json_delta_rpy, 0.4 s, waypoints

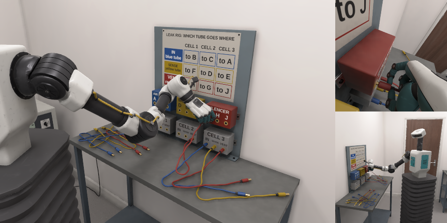R 439 -636 180, 27 -20 -94, -60 -80 -1, 0, tips 15 35 106, 26 56 109, 7 45 63, -10 43 56, -22 41 51. Base. Camera -624 -533 636, 93 6 -36, 7 -100 1

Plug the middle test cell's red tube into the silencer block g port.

{"arm": {"position": {"x": 10.5, "y": -1.4, "z": 1.5}, "rotation": {"roll": -0.3, "pitch": -0.5, "yaw": 0.7}, "thumb": {"thumb_x": 3.8, "thumb_y": 9.3, "thumb_z": -4.0}, "index": {"index_x": -5.1, "index_y": -10.4, "index_z": -6.8}, "middle": {"middle_x": 0.0, "middle_y": 0.0, "middle_z": -0.1}, "ring": {"ring_x": -0.5, "ring_y": -0.4, "ring_z": 0.1}, "little": {"little_x": 0.6, "little_y": -0.7, "little_z": 0.6}}, "base": {"forward": 0.2, "left": -0.1, "turn_left": 0.0}}
